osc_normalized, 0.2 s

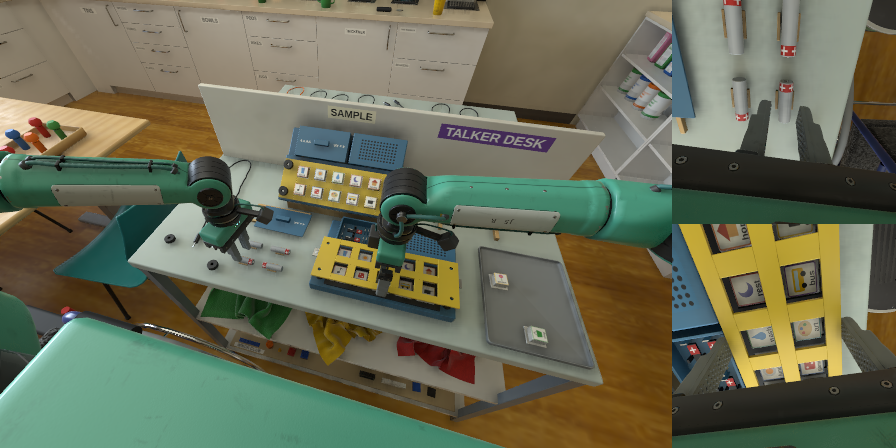R 460 -1 64, -1 0 -100, -100 0 1, 107. L 428 332 46, 0 0 -100, -99 13 0, 26. Base. Camera 130 22 574, 63 17 -76, 26 -97 0

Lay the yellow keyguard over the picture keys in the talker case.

[0.000, 0.006, -0.063, 0.000, 0.000, 0.000, -0.84, 0.000, 0.000, 0.000, 0.000, 0.000, 0.000, 0.53, 0.000, 0.000, 0.000]
